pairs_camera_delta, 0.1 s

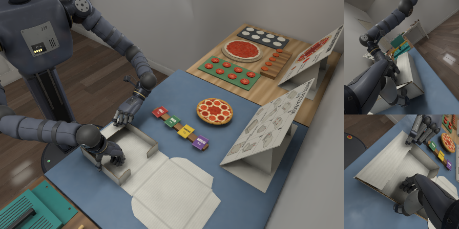R -253 192 908, -23 83 50, 59 -29 76, 47, tips 15 16 125, 21 78 125, 4 78 125, -13 78 122, -27 80 109. L -214 45 1016, -24 87 43, 50 -26 82, 30, tips 16 -15 107, 16 -78 108, 6 -43 75, -10 -40 66, -22 -39 60. Base. Camera 821, 3 -69 -72

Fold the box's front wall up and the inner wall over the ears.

R: position x=-2 y=+9 z=+8 rotation rx=-0.4 ry=-0.9 rz=+0.4 grip=+6 thumb thumb_x=+0 thumb_y=+2 thumb_z=+0 index index_x=+2 index_y=+16 index_z=+0 middle middle_x=+0 middle_y=+0 middle_z=+0 ring ring_x=+0 ring_y=+0 ring_z=+0 little little_x=+0 little_y=+0 little_z=+0 | L: position x=-1 y=+11 z=+7 rotation rx=+5.7 ry=+2.4 rz=-2.1 grip=-1 thumb thumb_x=+0 thumb_y=-2 thumb_z=-1 index index_x=-1 index_y=-1 index_z=+1 middle middle_x=+0 middle_y=+0 middle_z=+0 ring ring_x=+0 ring_y=+0 ring_z=+0 little little_x=+0 little_y=+0 little_z=-1
